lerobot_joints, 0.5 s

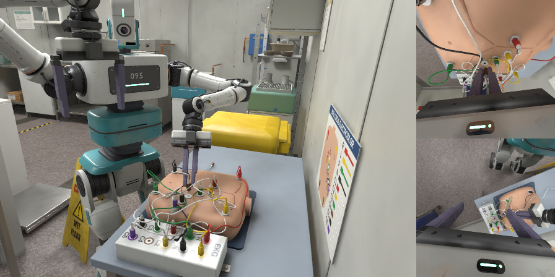R joints -22 137 47 107 135 -90 46, 370 -239 373, 0 0 -100, 0 100 0, 128. L joints 80 32 -92 116 54 -61 47, 471 -12 120, 41 -40 -82, 70 71 0, 14. Torso joints 377. Base. Camera 1048 -482 538, -68 65 -34, 68 73 3
{"right_j1.pos": -21.7, "right_j2.pos": 136.6, "right_j3.pos": 47.2, "right_j4.pos": 107.3, "right_j5.pos": 135.1, "right_j6.pos": -90.4, "right_j7.pos": 45.6, "right_grip.pos": 100, "left_j1.pos": 80.0, "left_j2.pos": 31.8, "left_j3.pos": -92.5, "left_j4.pos": 116.2, "left_j5.pos": 53.9, "left_j6.pos": -61.5, "left_j7.pos": 47.4, "left_grip.pos": 11, "t1.pos": 377.3, "forward.pos": 0.0, "left.pos": 0.0, "turn_left.pos": 0.0}

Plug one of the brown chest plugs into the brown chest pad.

{"right_j1.pos": -21.7, "right_j2.pos": 136.6, "right_j3.pos": 47.2, "right_j4.pos": 107.3, "right_j5.pos": 135.1, "right_j6.pos": -90.4, "right_j7.pos": 45.6, "right_grip.pos": 100, "left_j1.pos": 78.3, "left_j2.pos": 31.6, "left_j3.pos": -93.3, "left_j4.pos": 115.6, "left_j5.pos": 51.9, "left_j6.pos": -60.6, "left_j7.pos": 47.6, "left_grip.pos": 0, "t1.pos": 377.3, "forward.pos": -0.1, "left.pos": 0.0, "turn_left.pos": 0.0}
